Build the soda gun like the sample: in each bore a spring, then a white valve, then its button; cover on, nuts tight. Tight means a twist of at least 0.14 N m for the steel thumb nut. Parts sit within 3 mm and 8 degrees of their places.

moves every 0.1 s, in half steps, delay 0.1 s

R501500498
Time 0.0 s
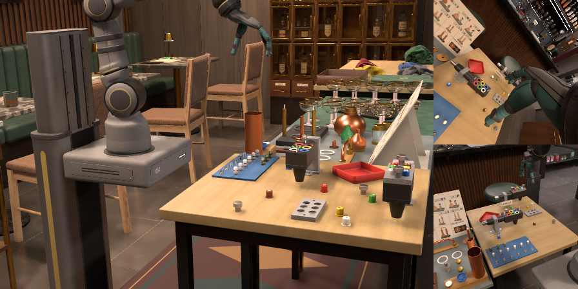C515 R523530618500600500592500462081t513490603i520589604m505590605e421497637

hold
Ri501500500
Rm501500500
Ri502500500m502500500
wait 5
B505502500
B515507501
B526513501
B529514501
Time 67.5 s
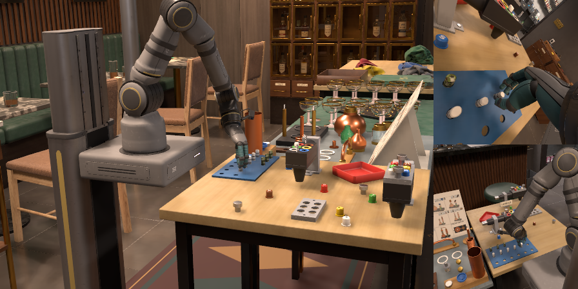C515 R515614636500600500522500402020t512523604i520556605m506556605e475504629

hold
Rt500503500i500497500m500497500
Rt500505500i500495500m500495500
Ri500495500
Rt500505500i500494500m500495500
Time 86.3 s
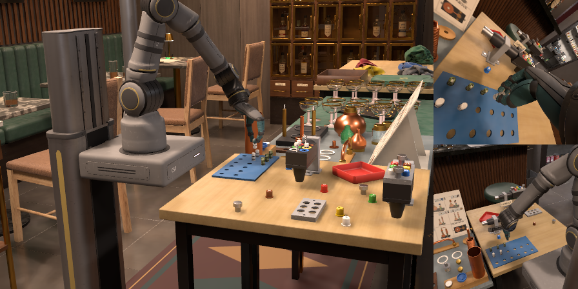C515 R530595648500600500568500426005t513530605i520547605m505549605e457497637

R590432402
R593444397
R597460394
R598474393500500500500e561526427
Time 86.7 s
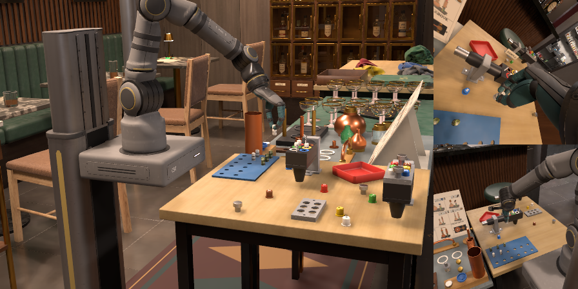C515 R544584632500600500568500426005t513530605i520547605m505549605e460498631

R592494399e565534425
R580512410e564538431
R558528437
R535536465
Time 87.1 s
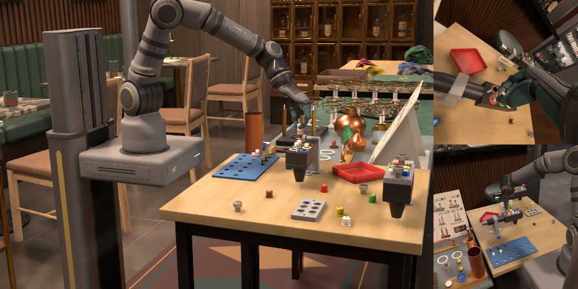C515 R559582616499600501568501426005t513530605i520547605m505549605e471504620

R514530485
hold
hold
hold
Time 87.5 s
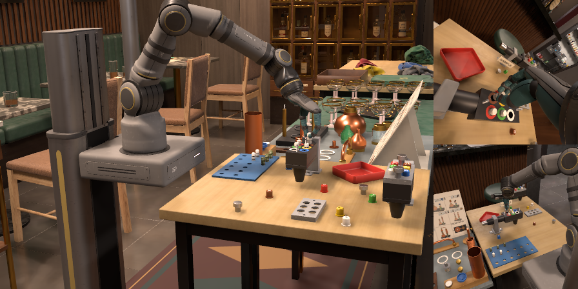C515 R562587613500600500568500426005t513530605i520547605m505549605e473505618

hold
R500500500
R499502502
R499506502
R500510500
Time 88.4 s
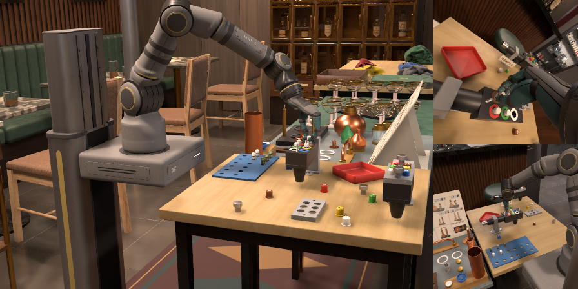C515 R562590614500600500568500426005t513530605i520547605m505549605e474506618

Rt500501500i500499500m500499500
Rt500499500i500501500m500501500
R500500500t500499500m500501500
Rt500498500i500502500m500502500
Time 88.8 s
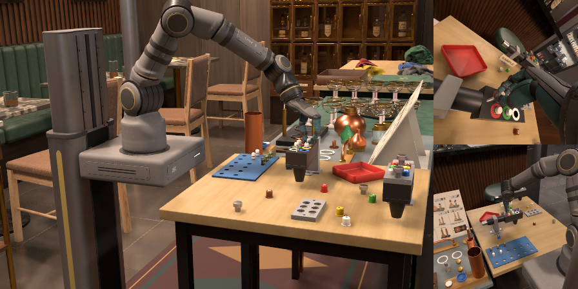C515 R562591613500600500568500426008t513529605i520548606m505550605e475506618

Rt500498500i500503500m500503500
Rt500496500i500506500m500505500
Ri500505500m500503500
Ri500503500
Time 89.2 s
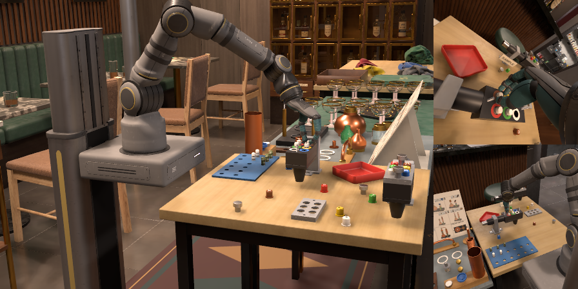C515 R562591614500600500568500426015t513525605i520553606m505554605e475506618

hold
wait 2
R497484501
R493468508500498500500
R477458531500492500500
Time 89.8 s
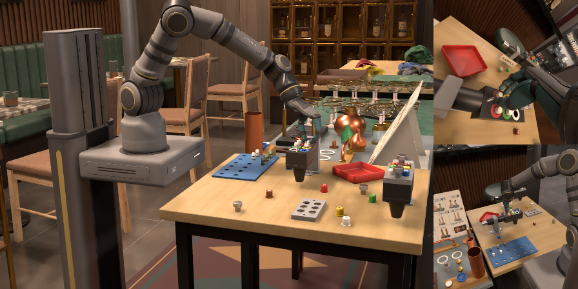C515 R562589614500600500568500426017t513525605i520554606m505554606e474505619

R458460559500484500500t500499500i500501500m500502500
R437472591500476500500t500498500i500502500
R425484609500472500500
R416500615500470500500
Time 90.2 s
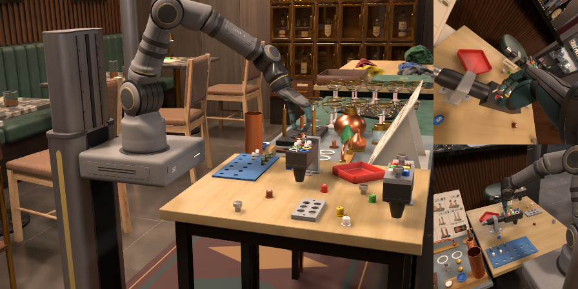C515 R553584626500600500576500435020t512523605i520556606m505556606e464500627

R415512617500470500500
R415526617502470501500
R419538615502472501500
R422554610502474501500
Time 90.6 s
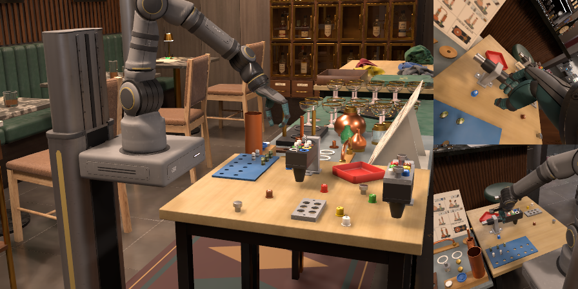C515 R539587646501600500586499448021t512523605i520556606m505556606e453496639

R429570602501476503500
R442584584501478503500
R455592564502482501500e598522444
R474584540
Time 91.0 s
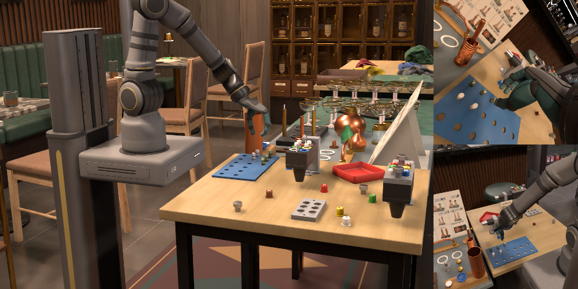C515 R528600661500600499592500460021t512523605i520556606m505556606e459497636

R487570522503494499500
R495544509
hold
hold
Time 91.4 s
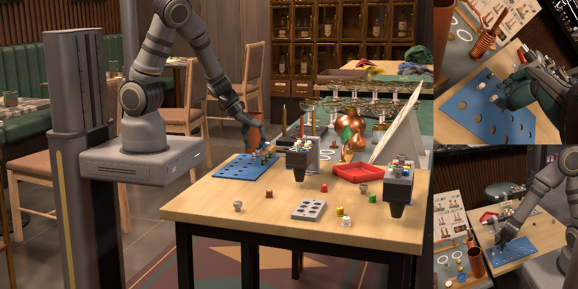C515 R527609664500600500593500462021t512523605i520556606m505556606e471502631

hold
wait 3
R502498497
hold
hold
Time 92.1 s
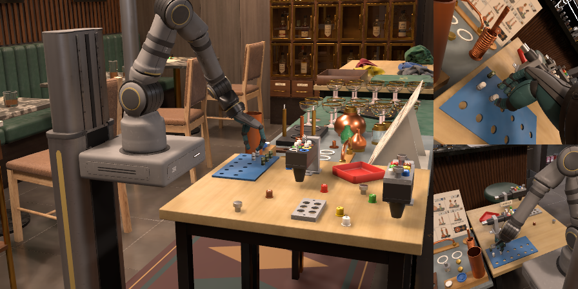C515 R527609664500600500593500462021t512523605i520556606m505556606e471502631

hold
hold
R500508500
R500518500
R500526500
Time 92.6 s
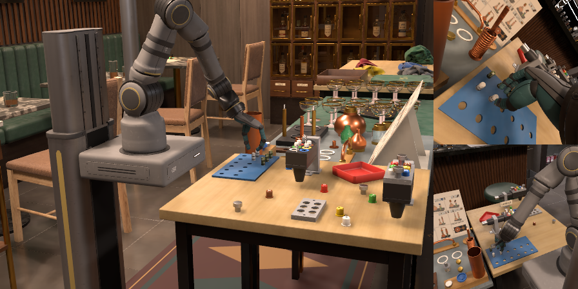C515 R527610664500600500593500462021t512523605i520556606m505556606e472502631

R498526499
R498520499
R499514497
R501508498
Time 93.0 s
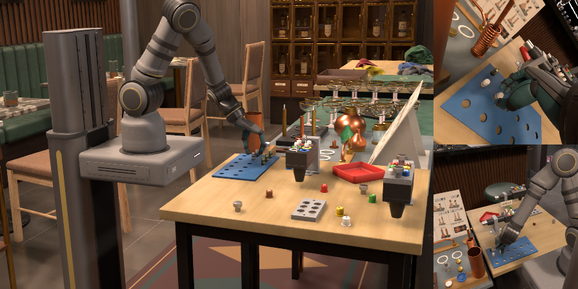C515 R526614664500600500593500462021t512523605i520556606m505556606e477505630

hold
hold
Rt500505500i500496500m500497500
Rt500507500i500494500m500494500
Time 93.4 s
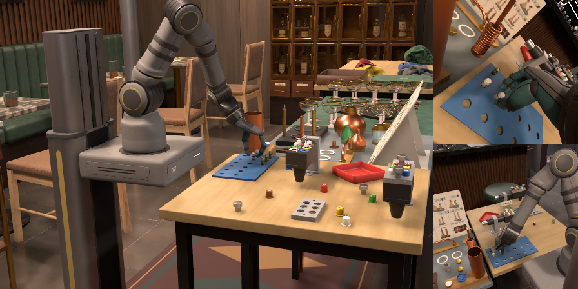C515 R527614664500600500593500462019t512523605i520555606m505555606e477505630

Ri500494500
Rt500506500i500493500m500494500
Rt500506500i500493500m500494500
Rt500503500i500493500m500496500
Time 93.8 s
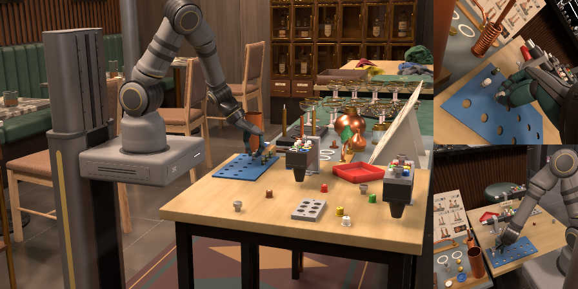C515 R527614664500600500593500462007t513529605i521548606m505549606e477505630

Rt500504499i499497499m500498499
Rt501507497i499498498m500498498
hold
hold
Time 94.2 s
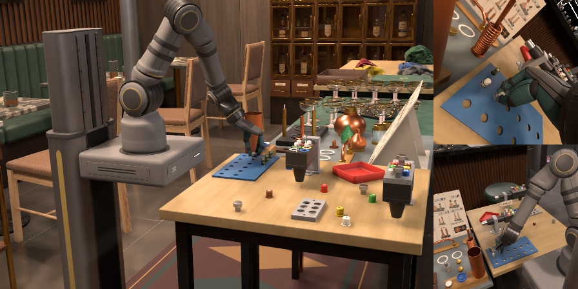C515 R527614664500600500593500462005t513530605i520547606m506549606e477505630

hold
hold
R499482497
R501462494
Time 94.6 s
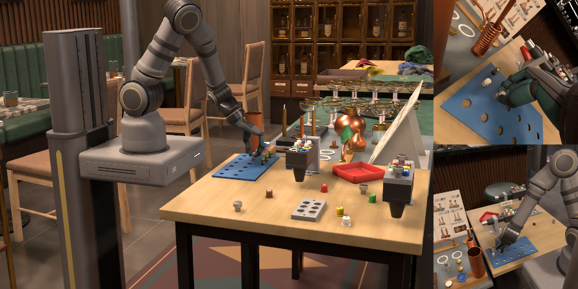C515 R527614664500600500593500462005t513531604i521548606m506549606e477505630

R507434476500496500500
R517416455500492500500
R527410423499488502500
R535412400499484502500
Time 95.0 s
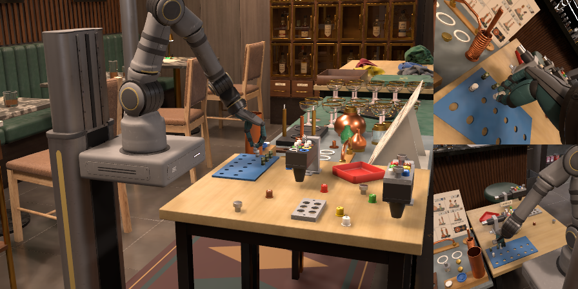C515 R529602658499600500594501465005t513531604i521548606m506549606e459497635

R545422383500480500500
R553428374499478497500t500504499i499496499m500496498
R555440370500478496500
R553450366499478497500
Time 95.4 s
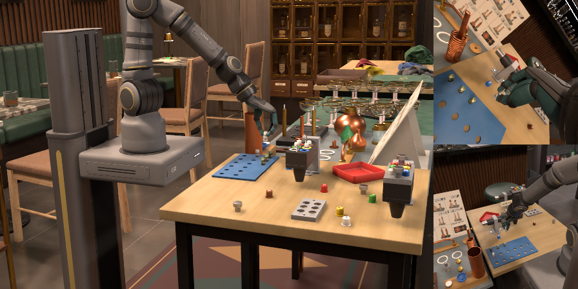C515 R537590638500600500597500476005t513530605i521547606m506549605e448496641

R550460363500478500500
R552468359500476500500
R549480364500476500500
R545492376498478499500
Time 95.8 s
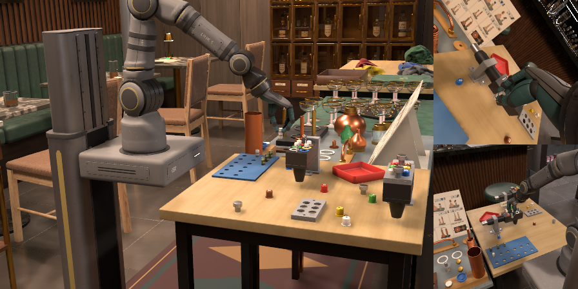C515 R546584616499600501599501488005t513530605i521547606m506549605e455497633

R535508405498484499500
R524520435498490499500
R512520468
hold
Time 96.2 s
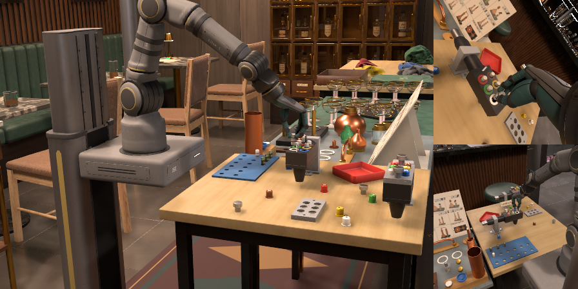C515 R550586603500600500600500495005t513530605i521547606m506549605e462499625

R502504497
hold
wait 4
R499500502
R499500502500498500500
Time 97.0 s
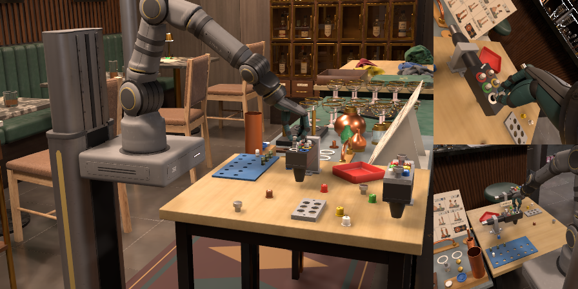C515 R551587603500600500600500495005t513530605i521547606m506549605e462499625

hold
hold
hold
R499502497
R498504496
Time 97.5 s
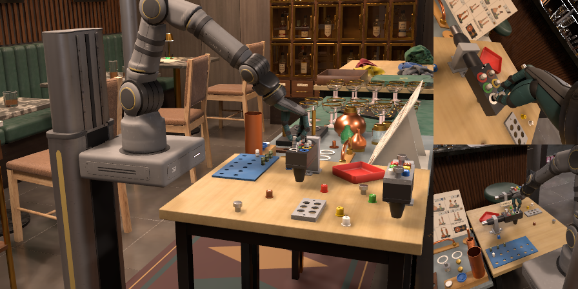C515 R550587603500600500600500496005t513530605i521547606m506549605e462499625

R498508496
R498512499
R498516499
R500518500
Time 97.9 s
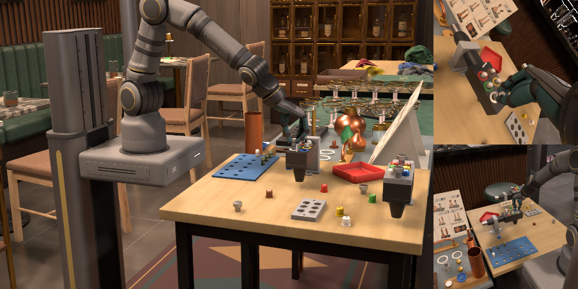C515 R550589603500600500600500496005t513530605i521547606m506549605e462499624

R501516498
R501512498t500504499i499498499m500498499
R501508498t500501500i500499500m500499500
Rt500499500i500501500m500501500
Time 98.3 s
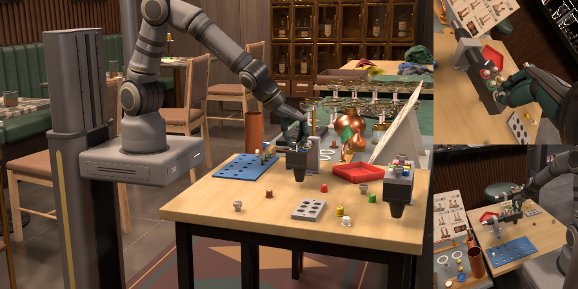C515 R550591603500600500600500496006t513530605i520547606m506549605e463500623

Rt500499500i500501500m500501500
Rt500498500i500502500m500502500
Rt500498500i500503500m500503500
Rt500495500i500506500m500505500
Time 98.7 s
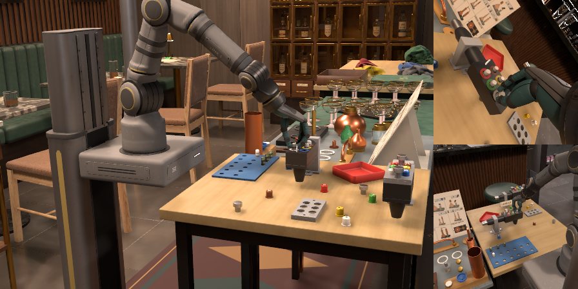C515 R550591603500600500600500496010t513528605i521549606m506551605e463500623

Rt500497500m500503500
hold
hold
Ri499500500
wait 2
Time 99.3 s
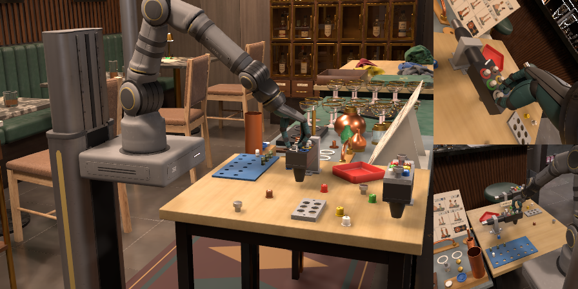C515 R550591603500600500600500496017t512525605i520554606m506554605e463500623

hold
R497486505
R495474516
R485472549
R475482585500498500500t500499500i500501500m499501500
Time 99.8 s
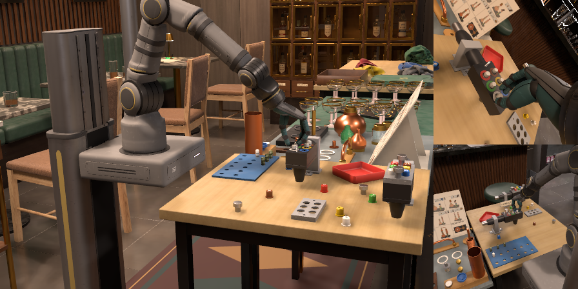C515 R550588605500600500600500496017t512525605i520554606m506554605e461499626

R467500620500496500500t500498500i500502500m499502500
R463510638500494500500
R461520646502494501500m500501500
R460524643502494501500
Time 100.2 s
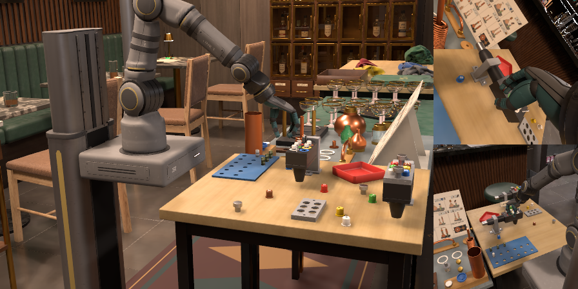C515 R544589626500600499600500499021t512523605i520556606m505556606e454497634

R463526631
R469526616500496500500
R473526605
R476530597502496501500
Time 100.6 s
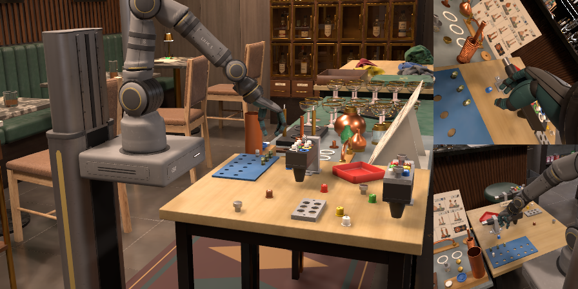C515 R538593647500600499600500501021t512523605i520556606m505556606e452496638

R476532593
R478534589503498499500
R477544591501498498500
R477554591
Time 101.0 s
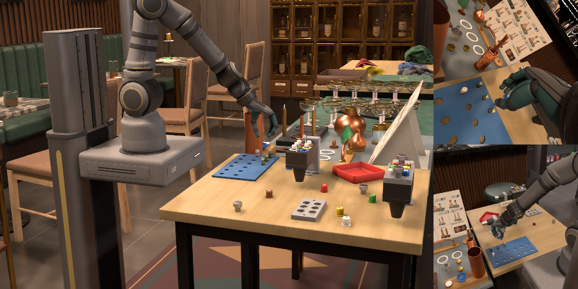C515 R533599662499600500600501503021t512523605i520556606m505556606e456497638

R482558575501498498500
R489552551
R495536525
hold
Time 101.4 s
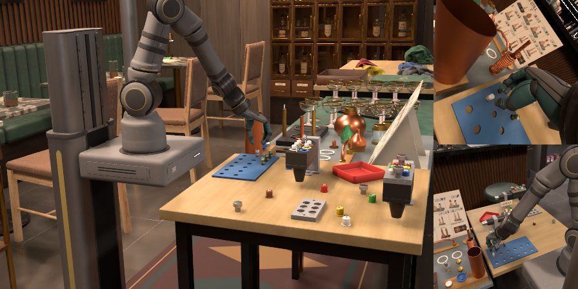C515 R530608673500600500600500504021t512523605i520556606m505556606e467500638

hold
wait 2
R501500498
hold
R500508500
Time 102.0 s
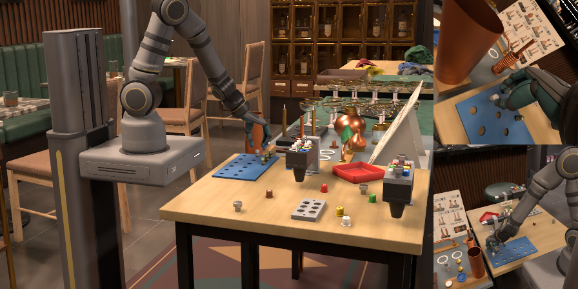C515 R530609673500600500600500504021t512523605i520556606m505556606e468500638

R500516500
R500524500
R500526500
R499522497
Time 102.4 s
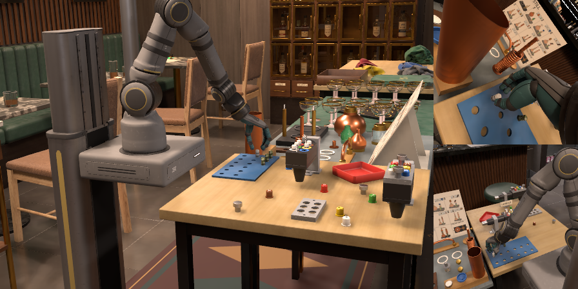C515 R530612673500600500600500504021t512523605i520556606m505556606e472502637

R499516497
hold
hold
hold
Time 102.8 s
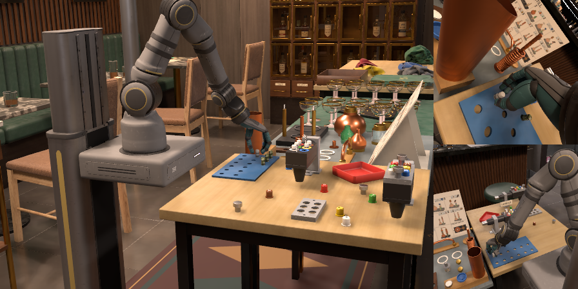C515 R530614673500600500600500504021t512523605i520556606m505556606e474503637

Rt500504500i500496500m500497500
Rt500507500i500494500m500494500
Ri500494500
Rt500507500i500493500m500494500
Rt500507500i500493500m500494500
